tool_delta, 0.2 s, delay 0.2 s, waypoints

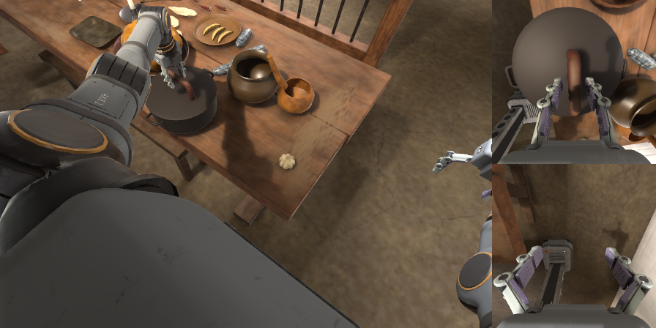R 530 604 267, 0 100 0, 79 0 -61, 106. L -239 654 680, -1 99 15, 62 -11 78, 43. Camera 839, 0 88 47, 100 0 0

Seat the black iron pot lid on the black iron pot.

R501499501 L501500492500500500526
